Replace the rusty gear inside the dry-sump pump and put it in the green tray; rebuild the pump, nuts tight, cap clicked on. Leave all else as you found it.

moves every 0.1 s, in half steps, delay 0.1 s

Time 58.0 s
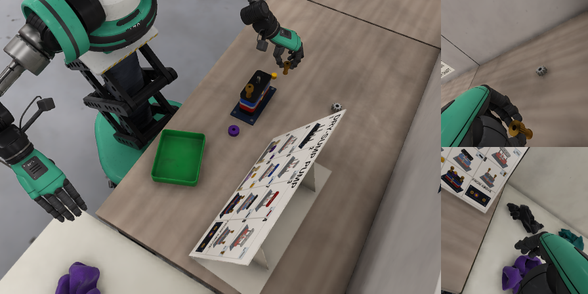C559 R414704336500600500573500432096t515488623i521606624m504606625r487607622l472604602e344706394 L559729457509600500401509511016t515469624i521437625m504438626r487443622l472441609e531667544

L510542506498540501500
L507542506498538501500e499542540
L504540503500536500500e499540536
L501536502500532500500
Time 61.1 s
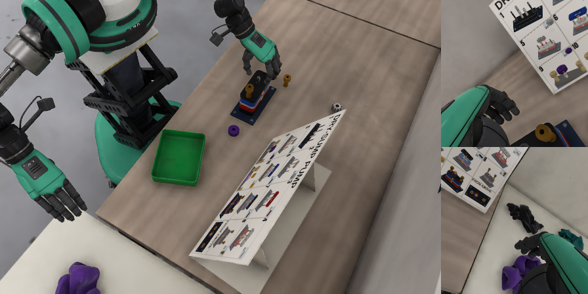C559 R414704336500600500573500432096t515488623i521606624m504606625r487607622l472604602e344706393 L529714431504600498414504551044t515483624i521424626m504424626r487423622l472421609e529659526

L489532492
L497538499
L501534502
L500522500
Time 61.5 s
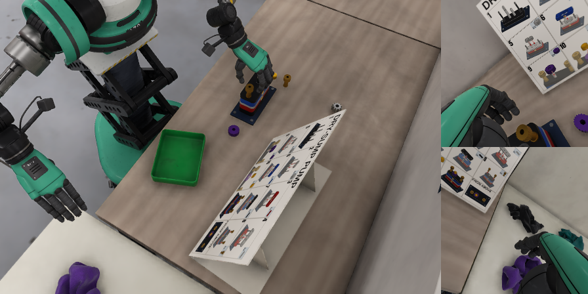C559 R414704336500600500573500432096t515488623i521606624m504606625r487607622l472604602e344707393 L527720429504600498414504551044t515483624i521424626m504424626r487423622l472421609e529661524

hold
hold
hold
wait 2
L471498467501500502500t500498500i500502500m500502500r500505500l500505500
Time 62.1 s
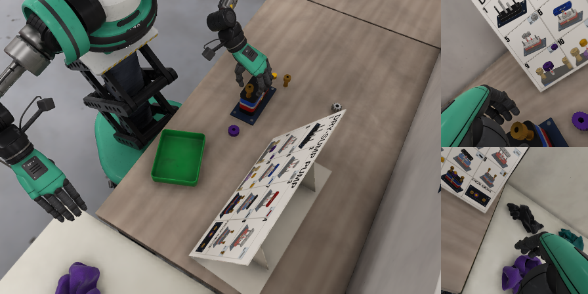C559 R414704336500600500573500432096t515488623i521606624m504606625r487607622l472604602e344707393 L527722429504600498414504551044t515483624i521424626m504424626r487423622l472421609e529662524

L443498441t500494499i500504499m500502499e481484427
L441498459501502502500t500498500i500503500m500503500r500502500l500501500
L465500506t500497500i500502500r500502500l500502500
L496500542498500501500t501492499i499505499m500503499
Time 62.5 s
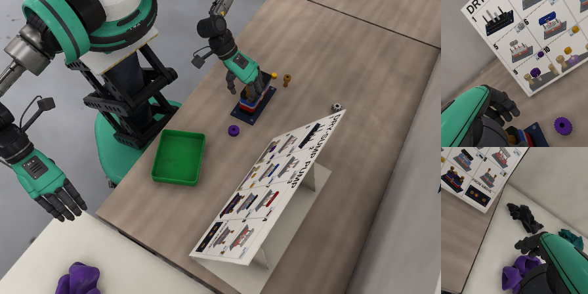C559 R414704336500600500573500432096t515488623i521606624m504606625r487607622l472604602e344706393 L518722422503600499414503551038t515479624i521427625m504426625r487427622l472424610e527659515

L514500553t500500501i500501500m500501500r500501499
L528502560t500494499i500505499m500503499r498503499
L529502557t501489498i500507499m500506499r499501498
L535502545t501485496i500509498r500503499l500505500
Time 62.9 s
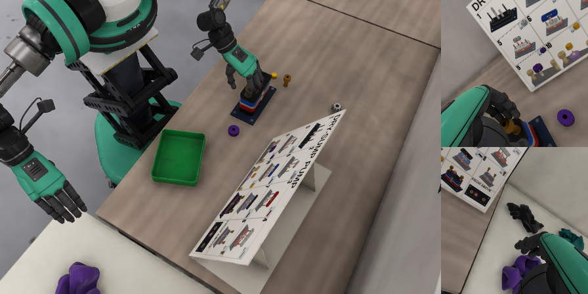C559 R414704335500600501573500432096t515488623i521606624m504606625r487607622l472604602e344706393 L521721430503600497415504552036t515475624i522429625m504419626r487423622l472426609e529661525

L538502524t501488497m500514498r500503499e504506527
L518502482t499511502i498507499m500500501r500507500l500499500e499498483
L491500444i499502500m500497501e490490436
L463500427i499497501e485490416
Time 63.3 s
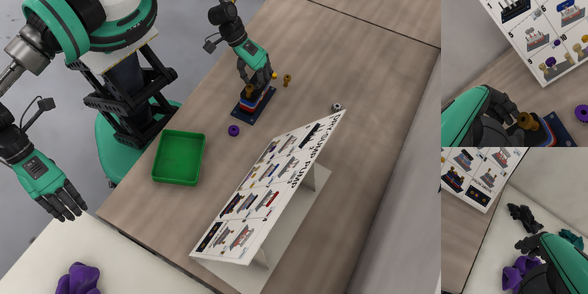C559 R414703337500600500573500432096t515488623i521606624m504606625r487607622l472604602e344706394 L526722431502600498414503551022t515468622i521432625m504431625r488426621l472429610e529661524

L448500436t500506501i500498501e482490424
L454500478e489494463
L473498517t500501500e498492505
L499498545
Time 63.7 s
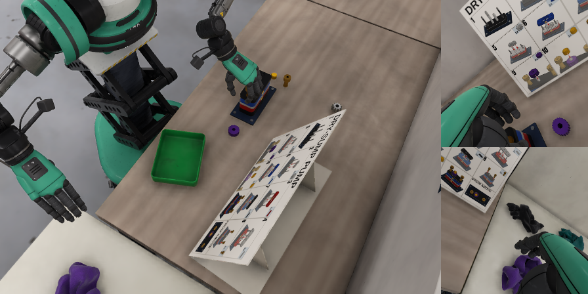C559 R414704336500600500573500432096t515488623i521606624m504606625r487607622l472604602e344706393 L517722422503600499414503551034t515478624i521429626m504429625r488428621l472426609e527660515

L514500553
L526502559
L529502557r499509499
L537502546m499511498r499510499
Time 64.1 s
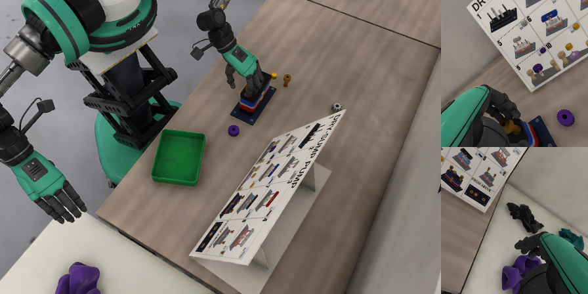C559 R414704335500600501573500432096t515488623i521606624m504606625r487607622l472604602e344706394 L521721429503600497415504552040t515478624i521428626m505418627r488424622l472426609e529661525

L538502524m499512498r500503500
L519502480i498510498m500504499
L494500441i499506498m499500500r500499500e491492440
L467500425i500501499m500498500r500499500e483486417
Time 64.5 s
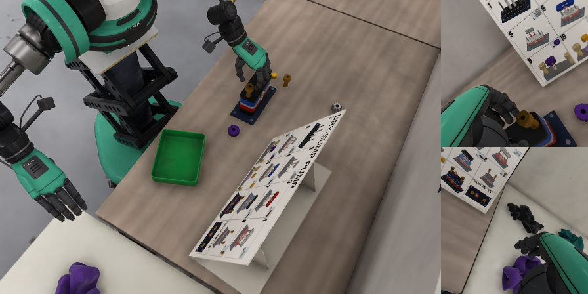C559 R414703337500600500573500432096t515488623i521606624m504606625r487607622l472604602e344706394 L526721431502600498414503551033t515478624i521430625m504431625r487429622l472426609e529662524

L450500437e481486427
L455498479i500498501e486488462
L472498520
L495498546
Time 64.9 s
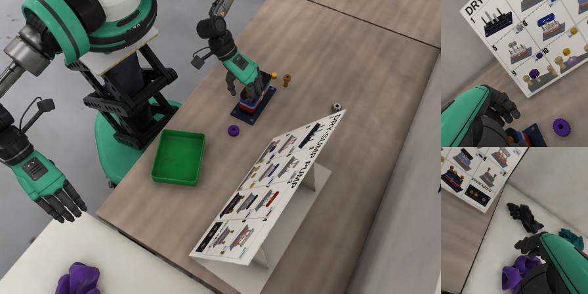C559 R414704336500600500573500432096t515488623i521606624m504606625r487607622l472604602e344706393 L518721422503600499414503551034t515478624i521429625m504429625r487428622l472426609e527659515

L513500551
L527502558r499508499
L529502557r499510499
L536502547m499510499r500511498
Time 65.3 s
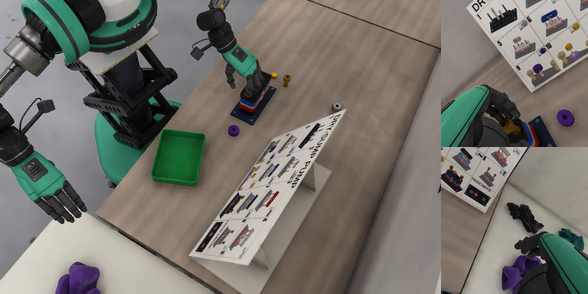C559 R414704335500600501573500432096t515488623i521606624m504606625r487607622l472604602e344706393 L521721429503600497415504552040t515478624i521428626m505418627r488425622l472426609e529661525

L538502524m499511498r500503500
L519502480i499511499r500501500e498498481
L496500440m500501500e491492440
L467500425i500501500m500499501r500499500e484486419
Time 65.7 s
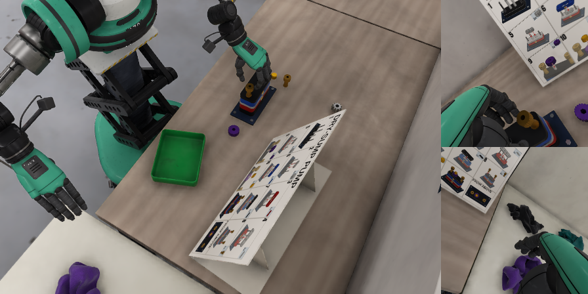C559 R414703337500600500573500432096t515488623i521606624m504606625r487607622l472604602e344707394 L526721431502600498414503551033t515478624i521429625m504430625r488429622l472426609e529661523

L449500438r500499500
L453498480m500499500
L472498520i500499500
L497498546
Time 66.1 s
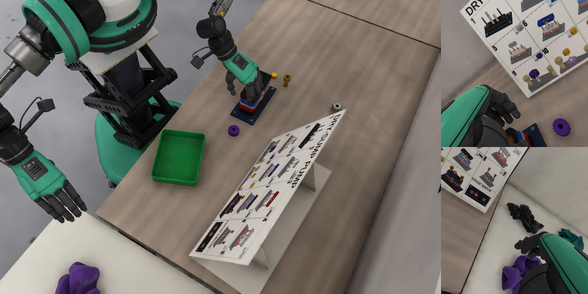C559 R414704336500600500573500432096t515488623i521606624m504606625r487607622l472604602e344706393 L518721422503600499414503551034t515478624i521430625m504429625r488428622l472426609e527660515

L515500550
L527502558r499508499
L530500559r499513499e509504560
L536502547m499509498r499511498
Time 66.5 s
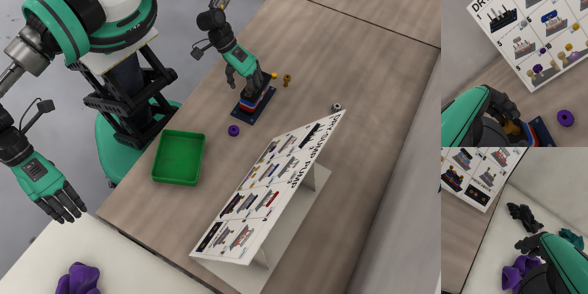C559 R414704335500600501573500432096t515488623i521606624m504606625r487607622l472604602e344706393 L521721429503600497415504552040t515478624i521428626m505419627r488425622l472426609e529661525

L539502526m499512498r499503499
L524502491i498510499m500504499r499499500
L508500465i499507499m500501500
L497500466i500501499m500498500
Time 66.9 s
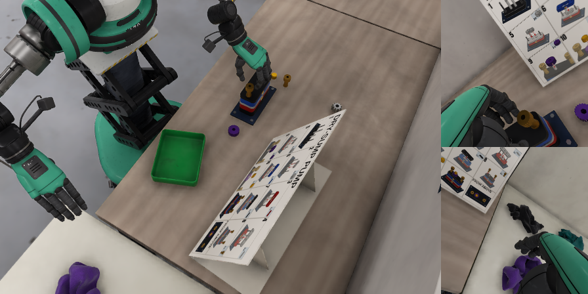C559 R414704336500600500573500432096t515488623i521606624m504606625r487607622l472604602e344706393 L527721432502600498414503551033t515478624i521429625m504430625r487430621l472426609e530662526

Li500499500
hold
hold
hold
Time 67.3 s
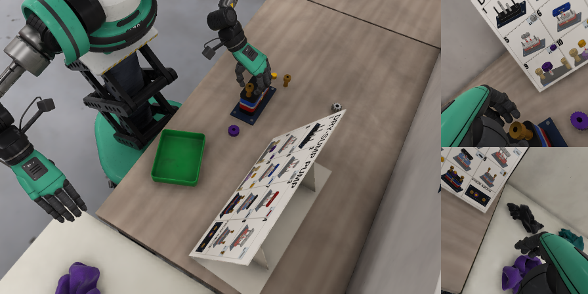C559 R414704336500600500573500432096t515488623i521606624m504606625r487607622l472604602e344706393 L526721429502600498414503551034t515478624i521429625m504429625r487429621l472426609e529661524

hold
L495500498497500495500
L493500499496508491500
L494500501495548494500e504506542
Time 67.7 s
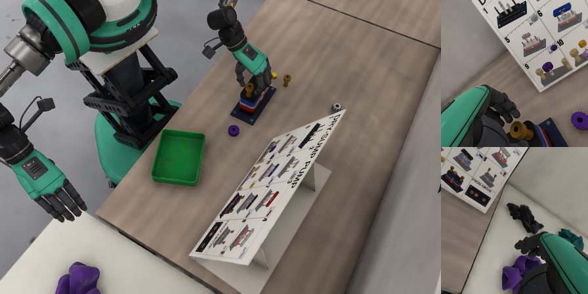C559 R414704336500600500573500432096t515488623i521606624m504606625r487607622l472604602e344706393 L526721429505600497414505551034t515478624i521429625m504428625r487429621l472426609e529661524

L497500504497588499500
L500500504499604503500
L500502504499600503500
L501500502498596501500
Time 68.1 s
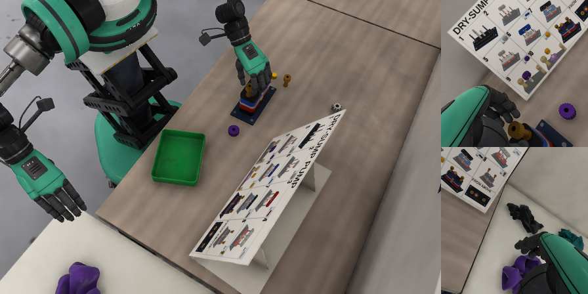C559 R414704336500600500573500432096t515488623i521606624m504606625r487607622l472604602e344706394 L525721429503600494454507589034t515478624i521429625m504428625r487429621l472426609e532667538

L503498501498592501500
L503498501498588501500
L502498499496566502500e509540491
L502498499496534502500
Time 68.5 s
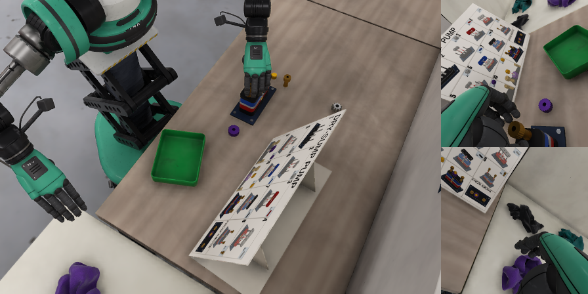C559 R414704336500600500573500432096t515488623i521606624m504606625r487607622l472604602e344706393 L525721429500600493514507599034t515478624i521429625m504428625r487429622l472426609e533675540

L500500500
hold
L498500501
Lt500497500i500503500m500503500r500503500l500503500
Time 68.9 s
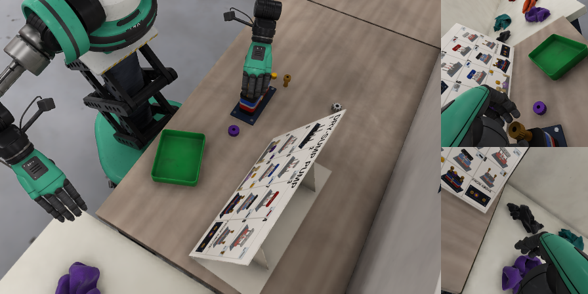C559 R414704336500600500573500432096t515488623i521606624m504606625r487607622l472604602e344706393 L525721429499600492522508597034t515478624i521429625m504428625r487429622l472426609e533676540

L501498502t500496500i500505500m500504500r500505500l500505500
L500498504501500502500t500496500
Lt500496500i500505500m500504500r500505500l500506500
L501500502500502500500t500497500i500505500m500504500r500505500l500506500
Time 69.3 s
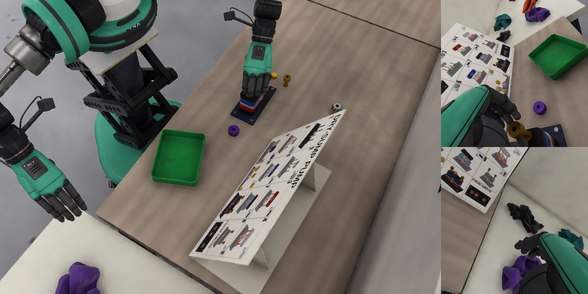C559 R414704336500600500573500432096t515488623i521606624m504606625r487607622l472604602e344706393 L525721430498600493522508597027t515474624i521433625m504432625r487433621l472431610e533676540

Lt500497500i500505500m500504500r500505500l501506500
L500500500500492500500t500497500i500505500m500504500r500505500l501506500
L498500501502460499500t500496500i500499500m500504500r500505500l500506500
L498500501502430499500t500501500i500501500m500499500
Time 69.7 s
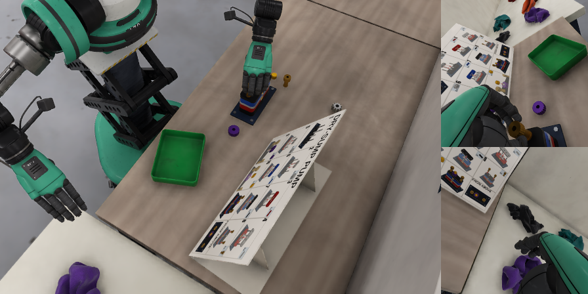C559 R414704336500600500573500432096t515488623i521606624m504606625r487607622l472604602e344706393 L526721429498600493518508598020t515471624i521438626m504436625r487439622l473438610e533675541

L498498501502412499500t501493498i500505498m500501499l500501500
L497498499500406500500t502487496i500511497m500504498e500480480
L501498497499402498500t502481494i499513496m500506498
L503498496499394498500t501484495m500507498
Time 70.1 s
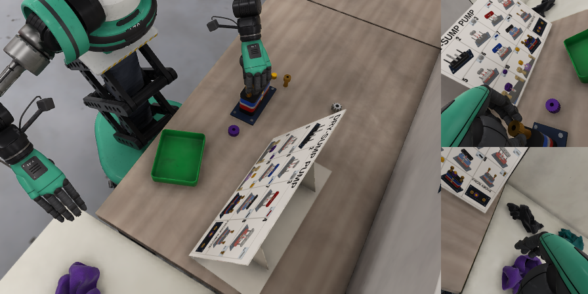C559 R414704336500600500573500432096t515488623i521606624m504606625r487607622l472604602e344706393 L525721429502600494460507591017t515468623i522438625m504435625r487442622l472441610e533671537

L504496498501384497500t501484495r500501500e491464400
L504496498501378497500i499512496l500501500
L504496500501378497500e466460372
L505496502502378499500e456466375
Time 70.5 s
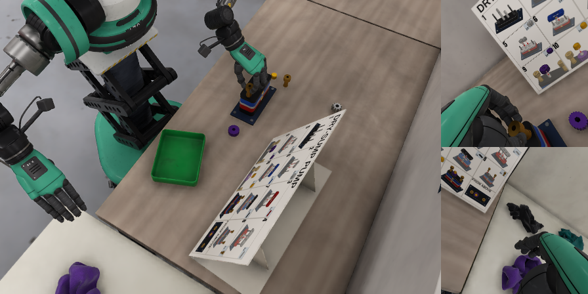C559 R414704336500600500573500432096t515488623i521606624m504606625r487607622l472604602e344706393 L525721428507600497407507536016t516468624i521438625m504436625r487443622l472441610e529664516

L504496503504378498500e440456382
L504496505504378498500e425450389
L504494505503382496500e427466402
L503492505501420497500t499483494
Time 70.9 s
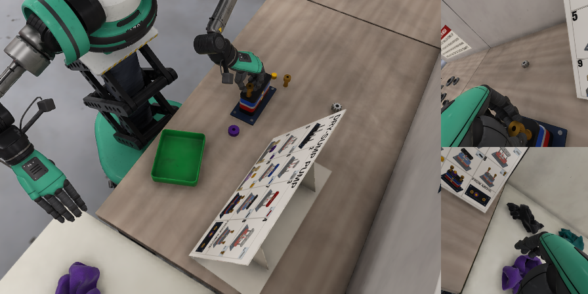C559 R414704336500600500573500432096t515488623i521606624m504606625r487607622l472604602e344706393 L526721428507600504411507455016t517469624i521439625m504437625r487443622l472442610e516656494

L500496504500464500500
hold
hold
hold
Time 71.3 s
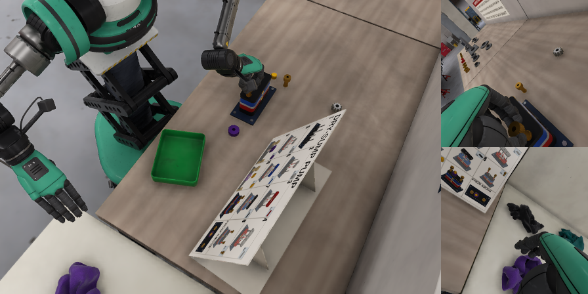C559 R414704336500600500573500432096t515488623i521606624m504606625r487607622l472604602e344706393 L526721428506600505425508434016t516469624i521439625m504437625r487443622l472442610e514657491

L498498505t499490497i500506498m500503499
L498500505501508502500t500499500i500501500m500501500
L498502505501548502500t500501500i500499500m500499500r500499500l500499500e512480534
L498502505499590503500t500501500i500498500m500498500r500498500l500498500
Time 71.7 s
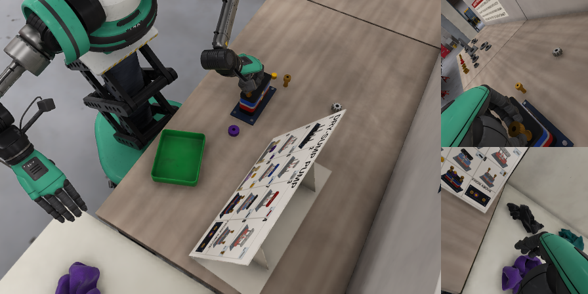C559 R414704336500600500573500432096t515488623i521606624m504606625r487607622l472604602e344706393 L526721428507600505419508442018t517470624i521438626m503436626r487443622l472441610e515656493

L496500506499618503500t499502500i500498500m500497500r500497500l500497500
L496502506499624503500t499502500i500497500m500497500r500496500l500496500e542482613
L496502506499624503500t498502500
L495502504499624503500e541514629
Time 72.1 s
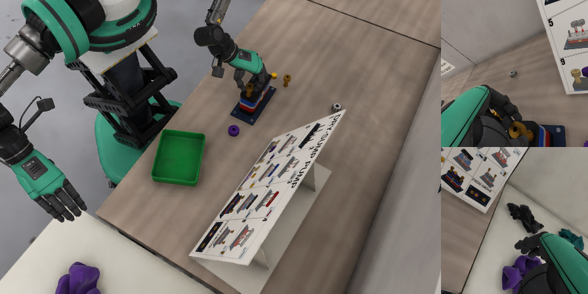C559 R414704336500600500573500432096t515488623i521606624m504606625r487607622l472604602e344706394 L526721429508600499402508519024t517473624i521435626m503433626r487439621l472437610e522652513

L495500504499624503500t498501499m500499500
L495500504499624503500t499500500i500498500r500496500l500497500e531544622
L495500504497614504500r500494500l500493500
L497500504497602504500
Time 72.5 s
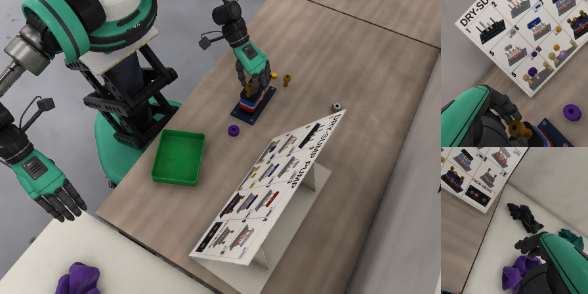C559 R414704336500600500573500432096t515488623i521606624m504606625r487607622l472604602e344706393 L526721429504600495446506584026t515474624i521433626m503432626r487435622l472434610e529659535

L499498503497594504500
L501496502496590502500m501500500
L502496499496586502500e520568510
L503498501496570502500
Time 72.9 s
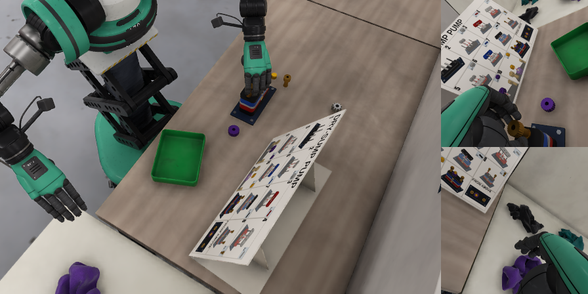C559 R414704336500600500573500432096t515488623i521606624m504606625r487607622l472604602e344706393 L525721429500600494504506600026t515473624i521433626m504432626r487433622l472430610e532669541

L503500501496540502500
hold
L498498501498502501500
hold
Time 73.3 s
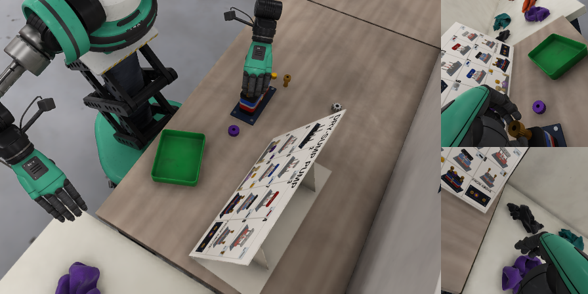C559 R414704336500600500573500432096t515488623i521606624m504606625r487607622l472604602e344706393 L526721430498600493522507597026t515473624i521433626m504432626r487433622l472430610e533674540

hold
Lt500498500i500503500m500503500r500502500l500503500
Lt500495500i500506500m500506500r500505500l500505500
Ll500505500
Lt499496500i500506500m500506500r500505500l500506500
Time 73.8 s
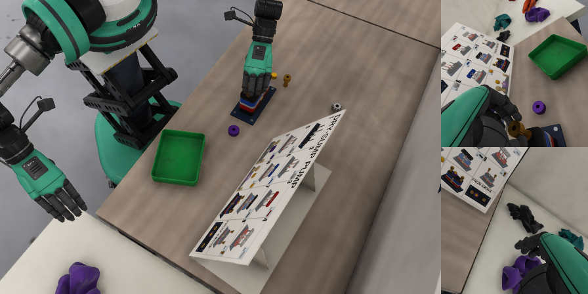C559 R414704336500600500573500432096t515488623i521606624m504606625r487607622l472604602e344706393 L526721430498600493522508597020t515471624i522437626m504436626r487436622l472434610e533674540

Lt500497499i499503499m500502499r501506500l500506500
Lt501489497i499506498m500503498
Lt502482494i499509496m500505497
Lt502480493i499510496
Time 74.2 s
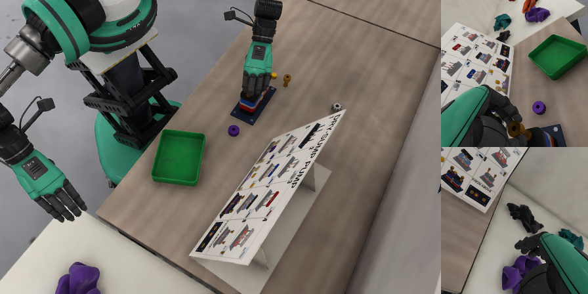C559 R414704336500600500573500432096t515488623i521606624m504606625r487607622l472604602e344706393 L526721430498600493522508597017t515469624i521438626m504437625r488442622l472440610e533674540

L501498502500496500500t501486496i500508497r500502500l500502500
L500498500500470500500t501488497
L499498498502438499500t500488497
L497498499501418497500i499508498
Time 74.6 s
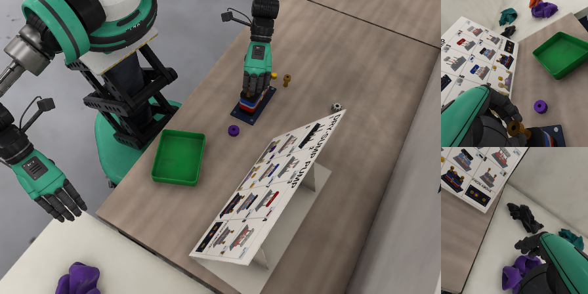C559 R414704336500600500573500432096t515488623i521606624m504606625r487607622l472604602e344706393 L526721430499600493502507600017t516469624i522438625m504436625r488444622l472442610e532671541

L497498499501412497500t501485496i499509498m500506498e495472485
L499496498499408498500t501484495i499510497m500507498
L501496497499400498500t502482494i499512496m500508497
L503496496499388498500e488456413
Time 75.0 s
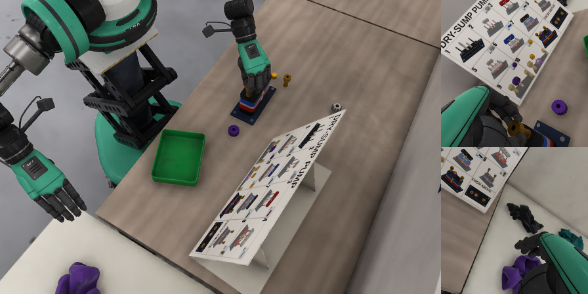C559 R414704336500600500573500432096t515488623i521606624m504606625r487607622l472604602e344706394 L525721429504600494443507582016t515468624i522438626m504436626r488444622l472442610e531666535

L503496496501380497500m501508497
L505496497501378497500e470464377
L506494499502378499500
L504494500501378497500e457488381
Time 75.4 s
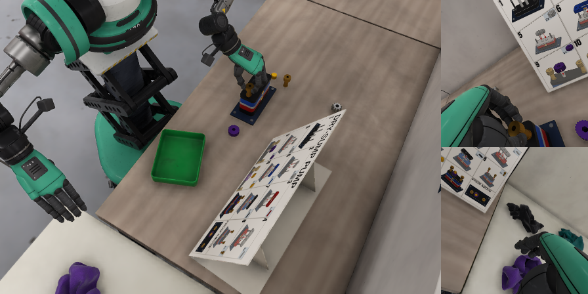C559 R414704336500600500573500432096t515488623i521606624m504606625r487607622l472604602e344706393 L526721428507600499401507514016t516469624i522439625m504437626r488444622l472442610e526659512

L503496501502378499500e440476387
L504494503504378498500e431474396
L503494501502404499500e446488424
L502496499501448497500
